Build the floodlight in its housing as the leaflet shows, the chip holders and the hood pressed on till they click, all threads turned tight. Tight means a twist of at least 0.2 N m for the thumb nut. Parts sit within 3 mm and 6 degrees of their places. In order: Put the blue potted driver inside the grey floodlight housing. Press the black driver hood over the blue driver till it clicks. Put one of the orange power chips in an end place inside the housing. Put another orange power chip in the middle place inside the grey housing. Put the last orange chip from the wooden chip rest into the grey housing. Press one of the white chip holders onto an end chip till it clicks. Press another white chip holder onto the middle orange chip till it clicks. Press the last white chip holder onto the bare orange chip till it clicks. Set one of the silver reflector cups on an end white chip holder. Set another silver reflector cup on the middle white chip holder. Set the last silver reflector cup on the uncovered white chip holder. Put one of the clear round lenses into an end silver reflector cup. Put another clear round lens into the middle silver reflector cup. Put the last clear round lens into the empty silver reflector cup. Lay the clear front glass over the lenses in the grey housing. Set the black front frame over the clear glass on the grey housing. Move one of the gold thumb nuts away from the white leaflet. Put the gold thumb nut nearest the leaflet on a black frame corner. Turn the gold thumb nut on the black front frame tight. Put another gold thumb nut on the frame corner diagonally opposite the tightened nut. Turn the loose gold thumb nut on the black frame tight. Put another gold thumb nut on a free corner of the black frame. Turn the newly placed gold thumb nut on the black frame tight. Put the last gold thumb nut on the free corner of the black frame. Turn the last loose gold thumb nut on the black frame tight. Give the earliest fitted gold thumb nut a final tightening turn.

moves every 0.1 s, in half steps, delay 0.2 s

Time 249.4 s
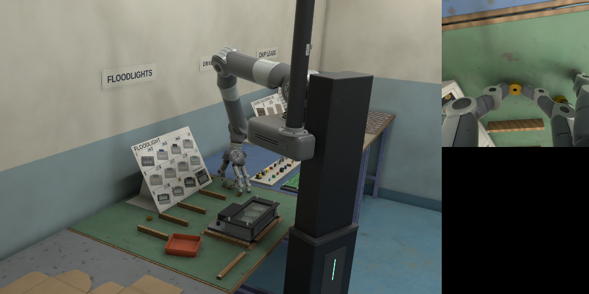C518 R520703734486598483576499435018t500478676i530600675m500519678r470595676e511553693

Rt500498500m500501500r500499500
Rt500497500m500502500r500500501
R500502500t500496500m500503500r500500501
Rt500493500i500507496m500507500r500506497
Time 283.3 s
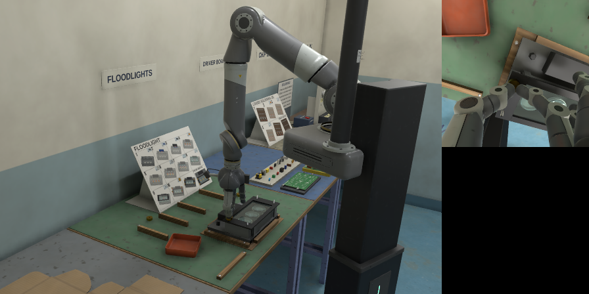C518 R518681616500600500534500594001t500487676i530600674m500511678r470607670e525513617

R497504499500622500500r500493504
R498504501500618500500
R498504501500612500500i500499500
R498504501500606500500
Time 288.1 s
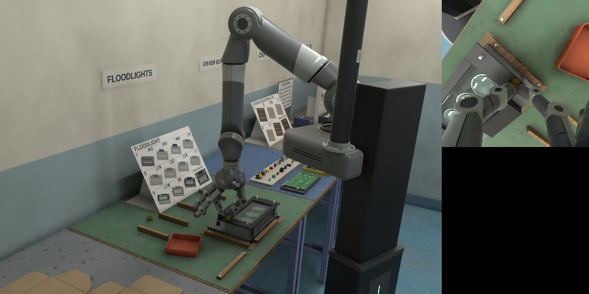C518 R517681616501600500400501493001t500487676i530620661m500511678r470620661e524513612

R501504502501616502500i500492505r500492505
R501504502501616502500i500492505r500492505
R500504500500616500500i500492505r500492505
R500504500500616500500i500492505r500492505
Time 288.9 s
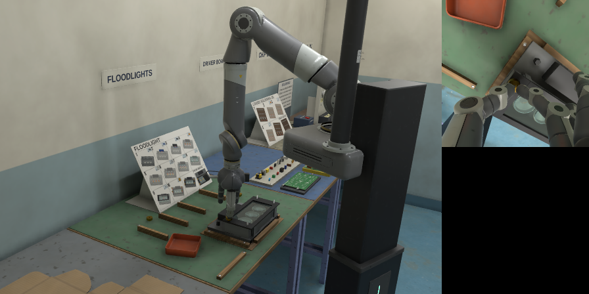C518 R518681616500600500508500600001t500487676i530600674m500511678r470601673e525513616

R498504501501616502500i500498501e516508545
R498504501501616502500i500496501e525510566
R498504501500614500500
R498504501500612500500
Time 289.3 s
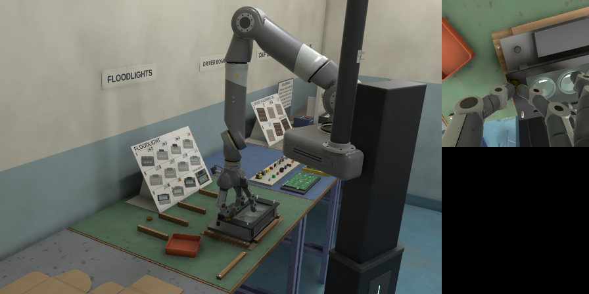C518 R519681616500600500580500560001t500487676i530598675m500512678r470595676e527513620

R498504501500610500500
R498504501500608500500
R498504501500606500500t500516492i500503499m500474486r500503499e519516542
R499504503500604500500t500507496i500512494m500486493r500514493
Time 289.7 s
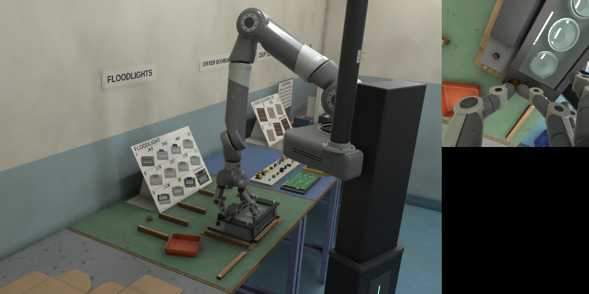C518 R518681615500600500598500482001t500487676i530594676m500512678r470594676e532515631

R499504503500590500500t500496499i500522488m500501498r500521487
R499504503500552500500t500492500i500521487m500507500r500524484
Rt500491501i500516489m500508500r500518487
Rt500490501i500512490m500508501r500512491
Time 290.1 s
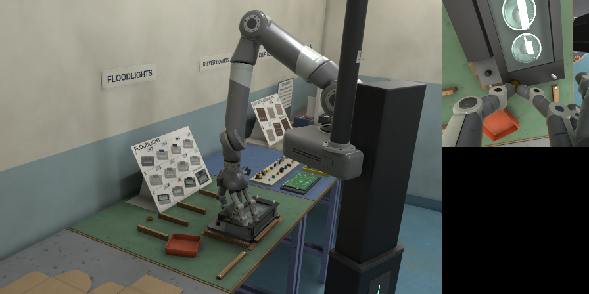C518 R518681615501600500566500424002t500487675i530609669m500512677r470609669e534517637

Rt500495501
Rt500499500m500501500
Rm500499500
hold
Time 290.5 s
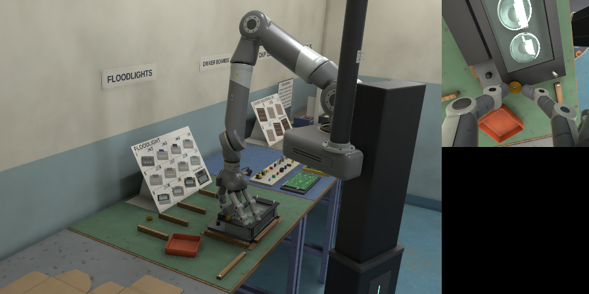C518 R518681615501600500563500422019t500478676i530623658m500520678r470624657e535518638

Rt500501500
R500492500m500499500
R500480500t500498500m500502500
R489474505t500491500m500509500
R470478511
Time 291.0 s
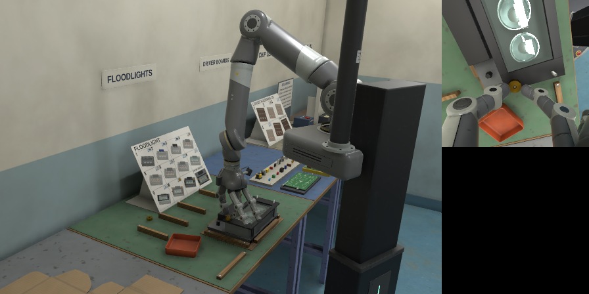C518 R518680615501600500563500422017t500479676i530624657m500519678r470625657e535517638

R445488520500498500500
R425496529500496500500e514522540
R413504537500496500500
R406510540500496500500
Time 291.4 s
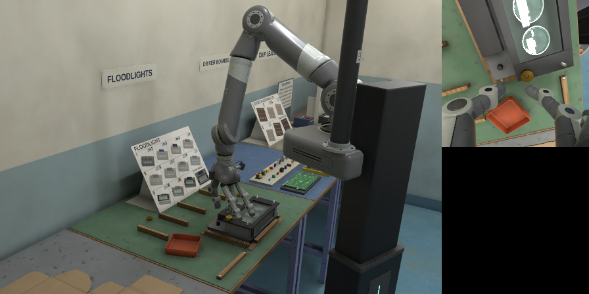C518 R509676618500600500564500423033t500471676i530624657m500527678r470625657e537514637

R401514538500496500500
R399518539501496502500
R400520540501496502500
R402520540501494502500
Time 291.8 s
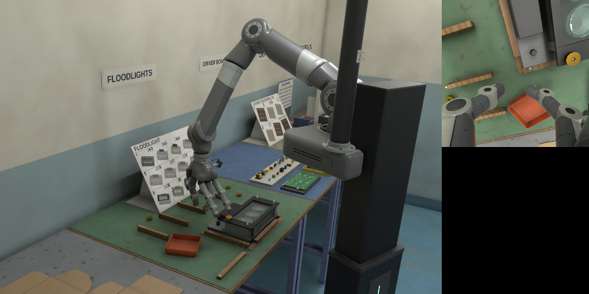C518 R488679626501600500566499425035t500470676i530624657m500528678r470625657e537525647

R401522538501494502500
R399524539501496502500
R400524540501496502500
R402524540502496504500
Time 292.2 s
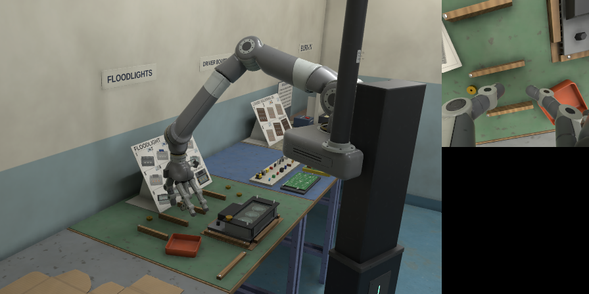C518 R466683635501600500569499428035t500470676i530624657m500528678r470625657e532540650

R413520535502496504500
R427516528501496502500
R446512522
R463508515502498504500
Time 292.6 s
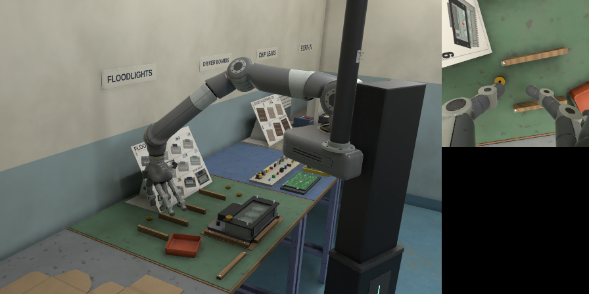C518 R446688643501600499572498430035t500470676i530624657m500528678r470625657e526559647

R480504509
hold
hold
R500514500
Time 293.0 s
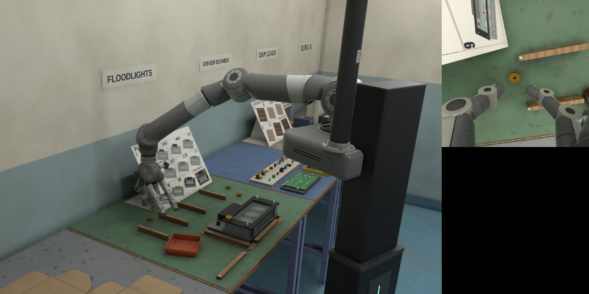C518 R439690646501600499572499431035t500470676i530624657m500528678r470625657e522568642

R501530502
R501540502503500501500
R499540503
R502536499
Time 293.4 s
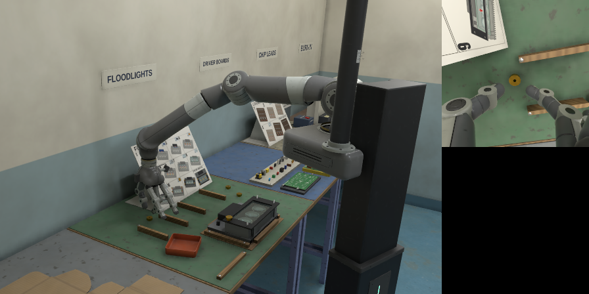C518 R439694646500600500572500431035t500470676i530624657m500528678r470625657e522570642

R502528499
R500520500
R498514501
hold
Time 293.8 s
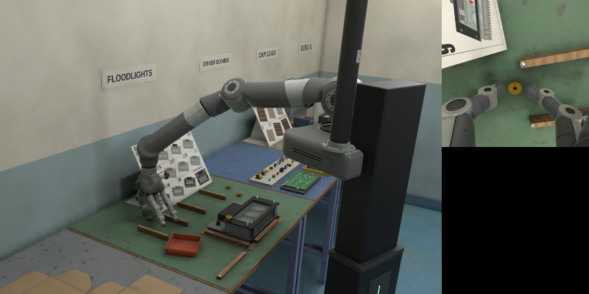C518 R439701646500600501572500431035t500470676i530624657m500528678r470625657e521576640

hold
Rt500504500m500496500
Rt500505500m500495500
Rm500495500
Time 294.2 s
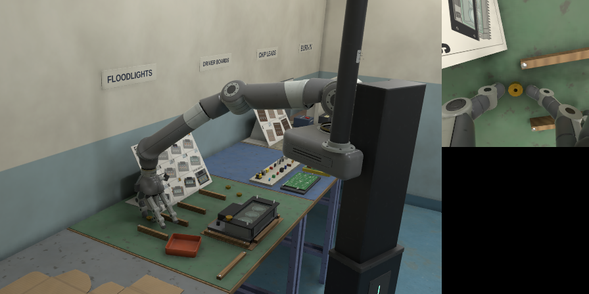C518 R439703646500600501572501431035t500470676i530624657m500528678r470625657e521578639

Rt500505500m500495500
Rt500505500m500495500
Rt500505500m500495500
Rt500505500m500499500
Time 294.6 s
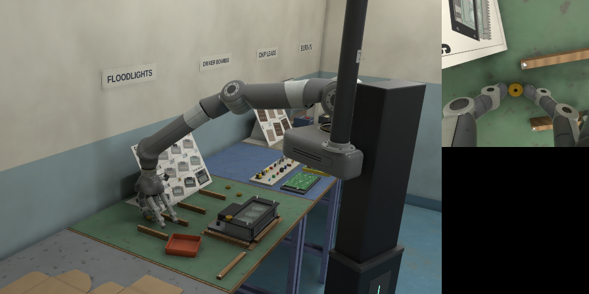C518 R439703646500600501572501431024t500475676i530624657m500522678r470625657e521578639

Rt500502499i500499501m500495498r500499501
Rt500506497i500497503m500488495r500494505
Rt500510496i500494505m500481493r500493506
Ri500492506r500493506
Rt500511496i500492506r500492506
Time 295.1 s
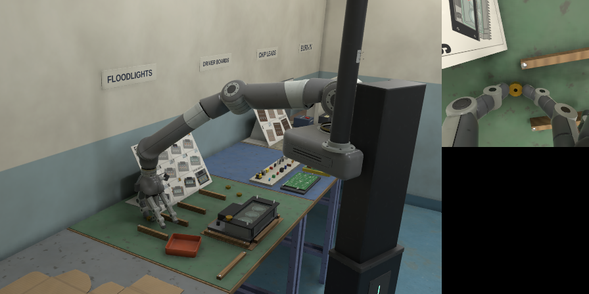C518 R439703646500600501572501431020t500477676i530624657m500521678r470623658e521578639

Ri500492506r500492506
Ri500492505r500492506
Ri500492505r500492505
R500498500i500492505r500492505
